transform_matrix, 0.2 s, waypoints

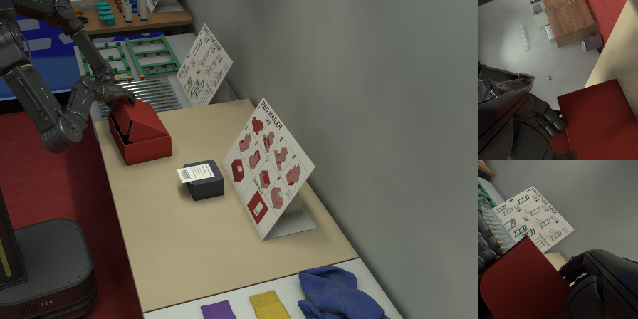R 435 -76 162, 31 10 -95, 90 28 33, 57, tips 13 4 104, 18 75 105, 4 73 105, -11 71 102, -23 72 92. L 447 34 96, 48 -80 -35, 79 57 -23, 30, tips 13 -18 104, 16 -60 105, 3 -61 105, -10 -61 102, -23 -63 91. Base. Camera 28 -1821 1241, 37 71 -60, 90 -44 4
right matrix: -0.293 0.904 0.312 0.435 0.956 0.277 0.098 -0.076 0.002 0.327 -0.945 0.162; gripper: 0.057; thumb: 0.013 0.004 0.104; index: 0.018 0.075 0.105; middle: 0.004 0.073 0.105; ring: -0.011 0.071 0.102; little: -0.023 0.072 0.092
left matrix: -0.387 0.786 0.482 0.447 0.164 0.574 -0.802 0.034 -0.907 -0.232 -0.351 0.096; gripper: 0.030; thumb: 0.013 -0.018 0.104; index: 0.016 -0.060 0.105; middle: 0.003 -0.061 0.105; ring: -0.010 -0.061 0.102; little: -0.023 -0.063 0.091
base: 0.000 0.000 0.000

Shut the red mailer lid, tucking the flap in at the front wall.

right matrix: -0.294 0.880 0.374 0.433 0.956 0.270 0.116 -0.076 0.001 0.392 -0.920 0.146; gripper: 0.041; thumb: 0.013 0.012 0.105; index: 0.018 0.070 0.105; middle: 0.004 0.070 0.105; ring: -0.011 0.068 0.102; little: -0.023 0.069 0.092
left matrix: -0.385 0.786 0.483 0.447 0.169 0.575 -0.801 0.033 -0.907 -0.227 -0.354 0.094; thumb: 0.013 -0.017 0.104; index: 0.018 -0.060 0.105
